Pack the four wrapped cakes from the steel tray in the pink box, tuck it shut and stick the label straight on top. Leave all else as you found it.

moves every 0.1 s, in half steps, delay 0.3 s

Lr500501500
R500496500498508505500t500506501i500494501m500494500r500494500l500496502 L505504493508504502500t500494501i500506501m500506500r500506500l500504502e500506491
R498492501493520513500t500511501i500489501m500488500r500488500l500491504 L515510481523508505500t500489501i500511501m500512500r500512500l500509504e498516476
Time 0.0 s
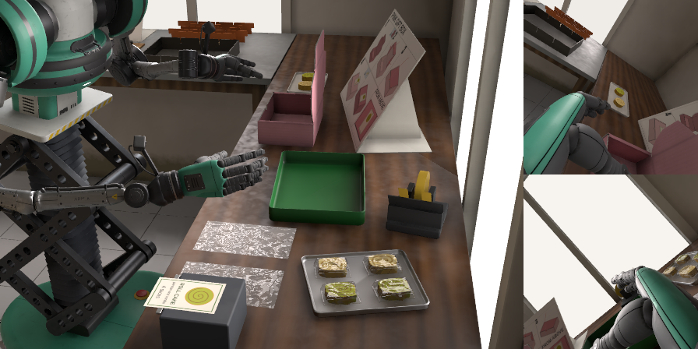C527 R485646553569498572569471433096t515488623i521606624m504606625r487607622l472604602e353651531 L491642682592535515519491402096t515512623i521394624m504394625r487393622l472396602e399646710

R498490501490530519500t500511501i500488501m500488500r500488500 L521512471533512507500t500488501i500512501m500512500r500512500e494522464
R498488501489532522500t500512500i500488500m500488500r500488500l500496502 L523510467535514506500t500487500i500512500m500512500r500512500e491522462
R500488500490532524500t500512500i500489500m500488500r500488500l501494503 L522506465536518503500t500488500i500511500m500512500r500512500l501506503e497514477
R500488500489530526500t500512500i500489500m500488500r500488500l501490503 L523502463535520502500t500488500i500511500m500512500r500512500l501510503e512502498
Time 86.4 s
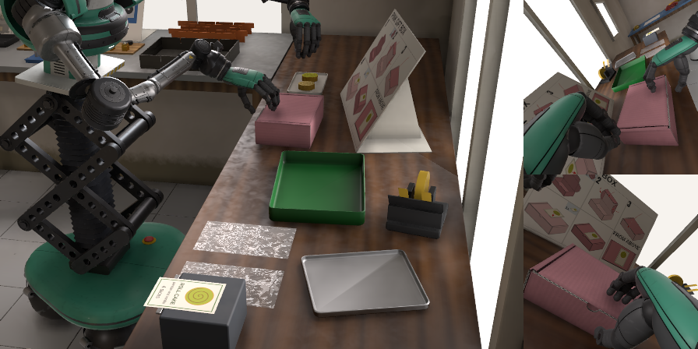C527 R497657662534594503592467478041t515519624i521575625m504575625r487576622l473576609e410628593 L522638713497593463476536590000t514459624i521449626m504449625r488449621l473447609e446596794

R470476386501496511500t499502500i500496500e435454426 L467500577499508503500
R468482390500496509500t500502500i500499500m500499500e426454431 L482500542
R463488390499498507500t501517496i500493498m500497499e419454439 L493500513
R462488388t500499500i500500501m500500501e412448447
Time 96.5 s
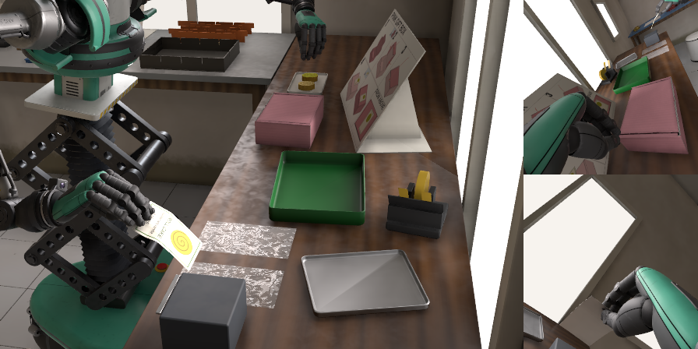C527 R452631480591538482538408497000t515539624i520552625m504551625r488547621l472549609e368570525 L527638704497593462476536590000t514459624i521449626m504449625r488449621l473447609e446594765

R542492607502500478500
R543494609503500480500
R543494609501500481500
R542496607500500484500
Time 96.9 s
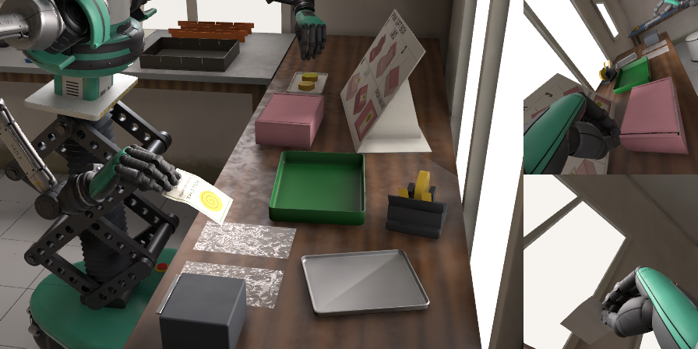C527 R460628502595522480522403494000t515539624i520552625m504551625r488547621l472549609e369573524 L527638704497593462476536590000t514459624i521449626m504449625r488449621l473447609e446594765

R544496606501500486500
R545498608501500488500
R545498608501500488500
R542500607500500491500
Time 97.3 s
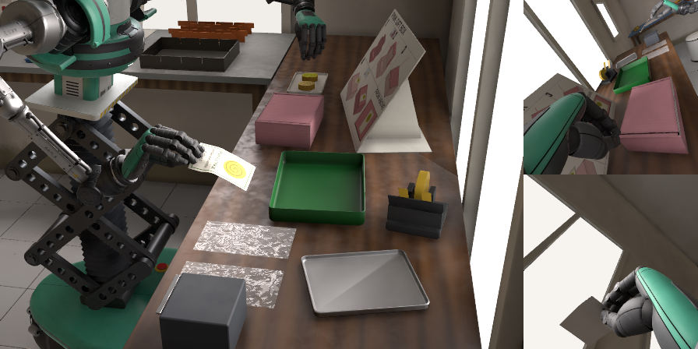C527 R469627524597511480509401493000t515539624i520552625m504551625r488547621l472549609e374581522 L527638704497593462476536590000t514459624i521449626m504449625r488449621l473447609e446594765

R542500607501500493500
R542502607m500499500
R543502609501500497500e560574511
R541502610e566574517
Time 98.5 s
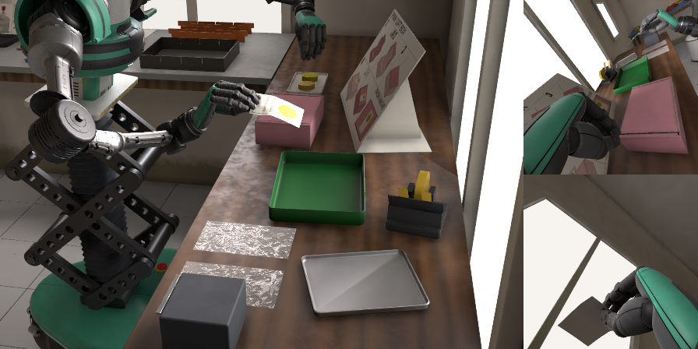C527 R494629590597505478503400492000t515539624i520552625m504551626r488547621l472549609e409625534 L527638704497593462476536590000t514459624i521449626m504449625r488449621l473447609e446594765

R534508609499498514500e555544577
R532508610500498516500e552538583
R530510611499498519500e548532588
R528510610499498523500e544528590
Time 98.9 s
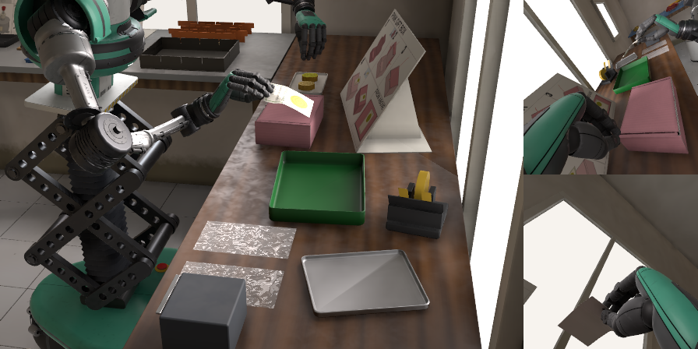C527 R503631615597513478512401493000t515539624i520552625m504551626r488547621l472549609e422636549 L527638704497593462476536590000t514459624i521449626m504449625r488449621l473447609e446594765

R528510610498498526500e540524594
R526510611499498528500e535518597
R524510612498498530500e528510603
R522510611498498533500e523504606
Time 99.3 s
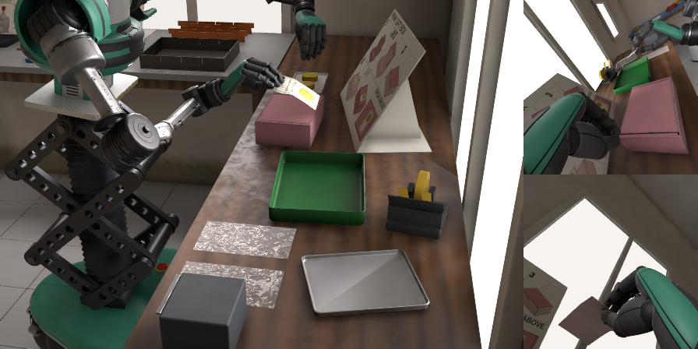C527 R509634638594527478526404494000t515539624i520552625m504551626r488547621l472549609e431642568 L527639704497593462476536590000t514459624i521449626m504449625r488449621l473447609e446594765

R518512604498498533500e518500600
R509508568499498523500
R503504526
R500502500
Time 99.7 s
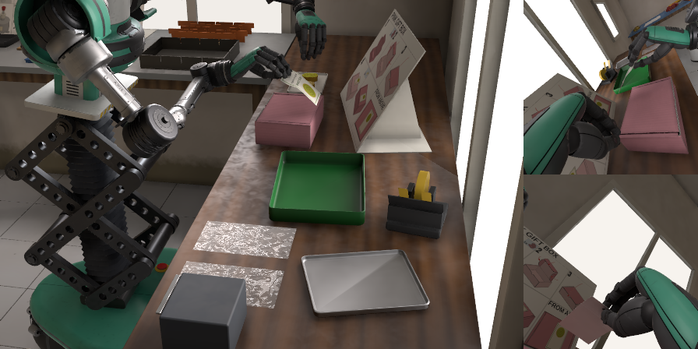C527 R512636658587544478544410496000t515539624i520552625m504551626r488547621l472549609e436643590 L527638704497593462476536590000t514459624i521449626m504449625r488449621l473447609e446594765

hold
hold
hold
R494524501 L506512465
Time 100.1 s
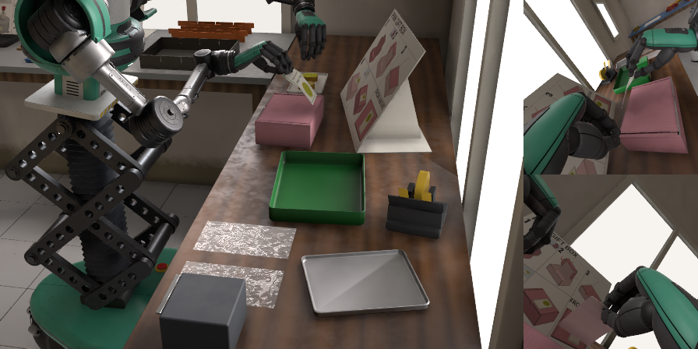C527 R513637664584550479550414496000t515539624i520552625m504551626r488547621l472549609e436643593 L527638704497593462476536590000t514459624i521449626m504449625r488449621l473447609e446594765

R483548502t501503499 L512526425
R475556504 L513534402
R473548505 L514534404
R474544507e488510504 L514532408
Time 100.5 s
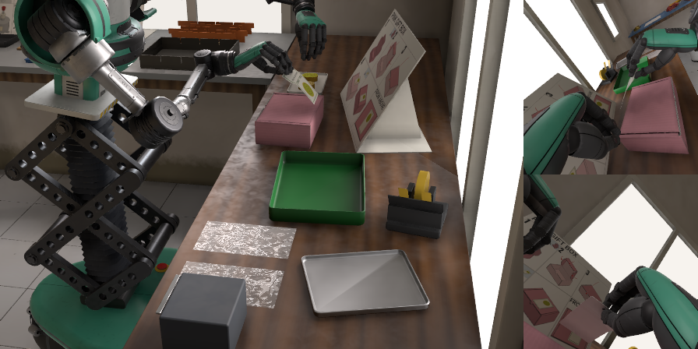C527 R512642665584550479550414496000t515539624i520552625m504551626r488547621l472549609e435644593 L528641697497593462476536590000t514459624i521449626m504449625r488449621l473447609e449595763

R474544507501500502500e488508504 L512530414
R481538506501500506500 L509518445
R486532503503500510500 L504506478
R492520502502500508500 L499500498
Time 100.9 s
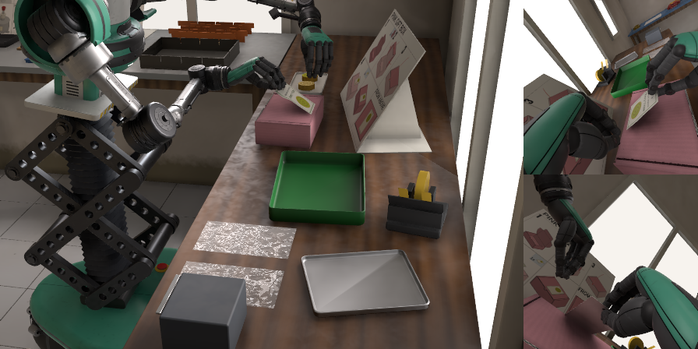C527 R507650665584550479550414496000t515539624i520552625m504551626r488547621l472549609e432647593 L531647681497593462476536590000t514459624i521449626m504449625r488449621l473447609e457600757

hold
L498500501502500499500
hold
hold
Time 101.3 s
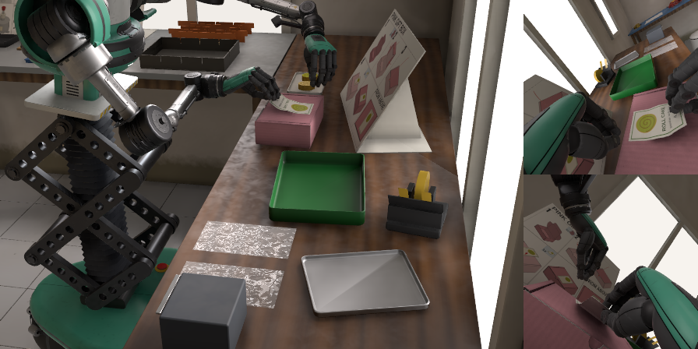C527 R504656666581554479555416495000t515539624i520552625m504551626r488547621l472549609e430648594 L532649676497593462476536590000t514459624i521449626m504449625r488449621l473447609e458601755

hold
hold
Rt501506498i500496498 L481516465t501496498i500503499m500501499
Rm500498499 L461534432
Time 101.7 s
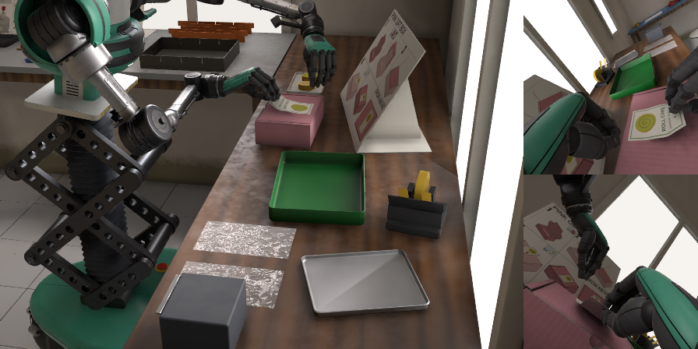C527 R504656666581554480555416495000t515539624i520552625m504551626r488547621l472549609e430648594 L532649676497593463476535590000t514459624i521449626m504449625r488449621l473447609e458600755

L458546427t501496499
L471544450
Ri500495499 L484542475
Rt500504499i500497499 L493538490
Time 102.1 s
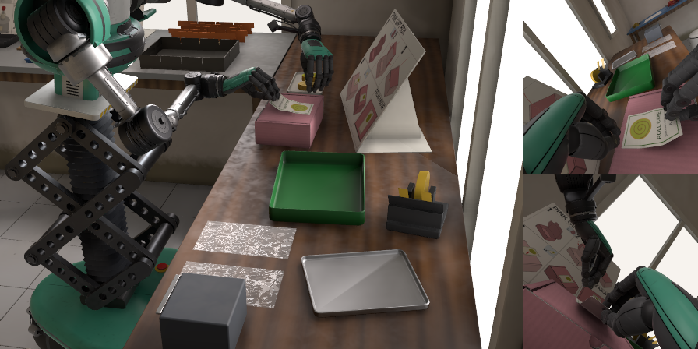C527 R504656666581554479555416495000t515539624i521552625m504551626r488547621l472549609e430648594 L527653667497593463476535590000t515459624i521449626m504450625r488449621l473447609e459602754

R502496499501500506500t500501500i500499500m500499500 L497526499t501496499i500505499
R506494499503500514500t500499500i500501500m500501500r500501500l500501500 Lt501494498i499507498m500502499
R510494497505500518500i500502500m500502500r500502500l500502500
R510494497505500518500t500498500i500503500m500503500r500503500l500503500
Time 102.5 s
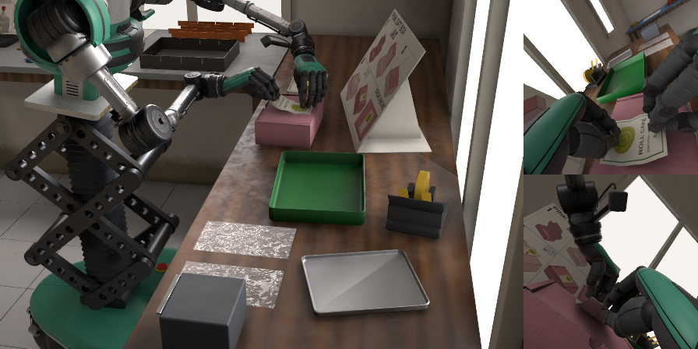C527 R504656666581555480556417495000t515538624i521551625m503551626r488547621l472549609e430648594 L525659663498593462476536590000t515456623i522447626m504449625r488449621l473447609e459605753

R510498497507500526500t500497500i500503500m500503500r500503500l500503500e504498503
R508500498509500534500t500493500i500506500m500507500r500507500l499507500e513492502
R508502498509500538500t500492500i500506500m500508500r500511500l500511500e523486501
R506500499509500538500t500493500r500511500l500509500e528482501
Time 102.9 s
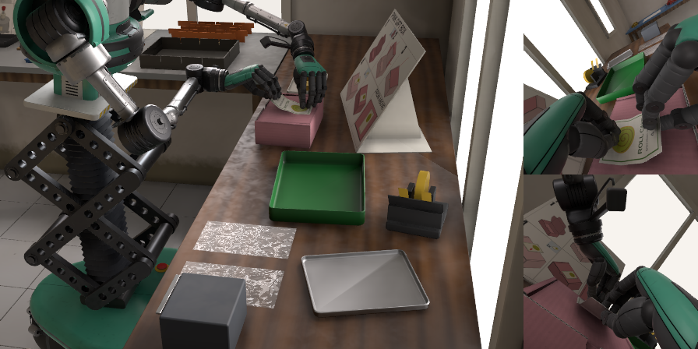C527 R505655666574565481564424493001t515537624i521554625m503553626r488549621l473551609e430648594 L525659662498593462476536590000t515456623i521447626m504449625r488449621l473447609e459605753

R497502499509500538500t499495501i500503501l500506500e526480502
R486498503510500535500l500503500e523480501
R476498506506500524500i500501500e522482499
R467494511e521484498
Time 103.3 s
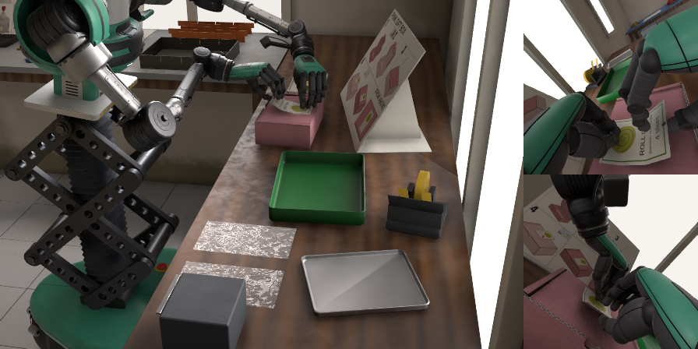C527 R506656666555583486582444488016t516530624i521560625m503561626r488560621l472562609e434644594 L525659662498593462476536590000t515456623i521447626m504449625r488449621l473447609e459605753

R473498508t500502500e519484494
R476500506t500504500e511490499
R486500503
hold
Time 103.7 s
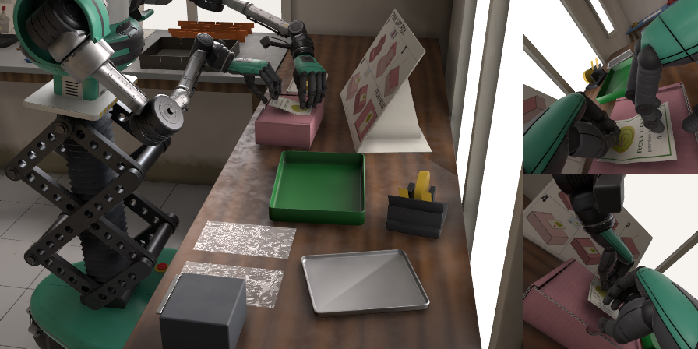C527 R500656667543590489589456486019t515528625i521561625m503561626r488562621l472564609e439641594 L524659662498593462476536590000t515455623i521447626m504450624r488449621l473447609e459605753

hold
hold
hold
hold
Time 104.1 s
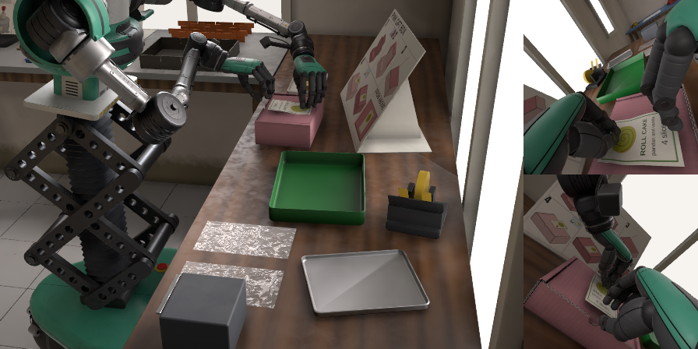C527 R497656668543590489589456486015t515532625i521561625m503561626r488562621l472564609e439641594 L524659662498593462476536590000t515455623i521447626m504450624r488449621l473447609e459605753

hold
R504502500
hold
hold
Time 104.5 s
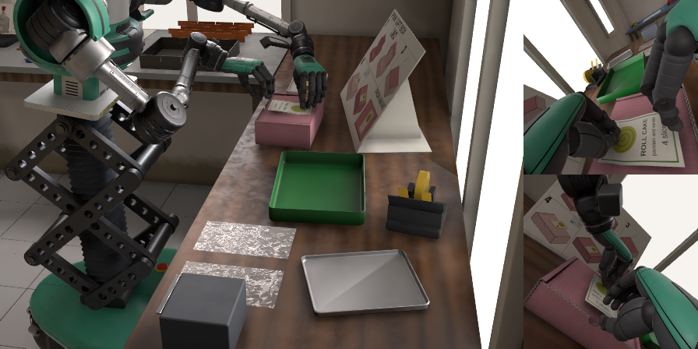C527 R497656668543590489589456486015t515532625i521561625m503561626r488562621l472564609e439641594 L524659662498593462476536590000t515455623i521447626m504450624r488449621l473447609e459605753

hold
R486488462498500492500t500495499i500505500m501505499r500505500l500505500e474522469 L492500502
R468476424495500482500t500493499i500508500m501508499r500508500l500508500e442542438 L482482505
R456468401494500476500t500493500m500507500e423548421 L460482510
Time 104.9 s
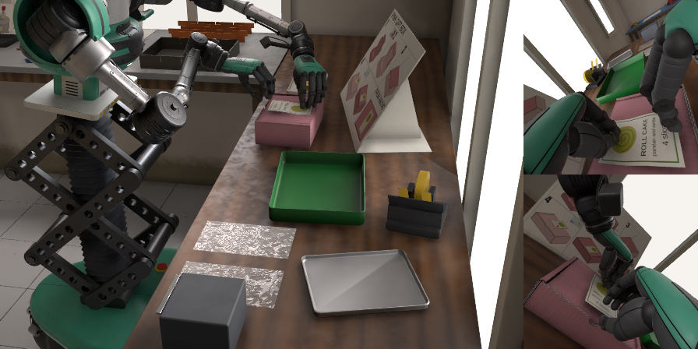C527 R497656668543590489589456486015t515532625i521561625m503561626r488562621l472564609e439641594 L524659662498593462476536590000t515455623i521447626m504450624r488449621l473447609e459605753

R453466400493500474500e421536418 L445492512
R453468400493500474500e427520412 L454516511t501494498
R456468401494502476500 L482526505
R456470401494502476500 L498522501
